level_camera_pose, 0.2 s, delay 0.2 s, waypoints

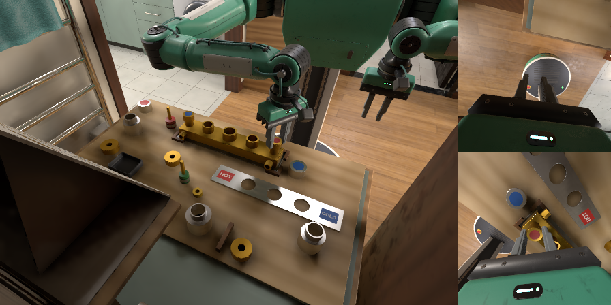R 128 471 529, 0 100 -1, -87 -1 -50, 32. L 400 442 609, 0 100 0, -90 0 43, 26. Camera 560, 1 70 72, 100 -1 0
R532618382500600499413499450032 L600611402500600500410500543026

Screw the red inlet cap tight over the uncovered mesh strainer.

R532618382500600499406500535020 L600611402500600500410500544026
